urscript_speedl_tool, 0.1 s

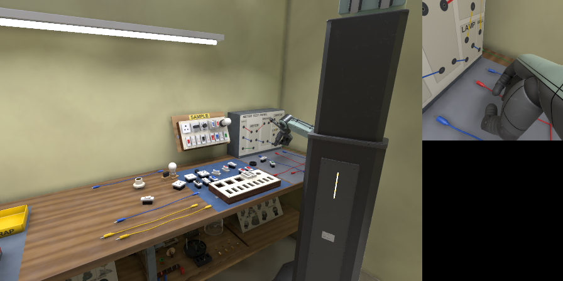R 453 447 1510, -31 89 32, 74 2 67, 9, tips 22 37 129, 23 76 130, 8 52 90, -13 49 80. Base. Camera 551, 0 26 96, 100 0 0

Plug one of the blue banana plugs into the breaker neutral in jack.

speedl(in_tool([0.059, -0.104, 0.184, -0.26, -0.08, 0.14]), a=5)
rq_move(236)
set_thumb([0.000, 0.000, 0.000])
set_index([0.000, 0.000, 0.000])
set_middle([0.000, 0.000, 0.000])
set_ring([0.000, 0.000, 0.000])
set_base([0.000, 0.000, 0.00])
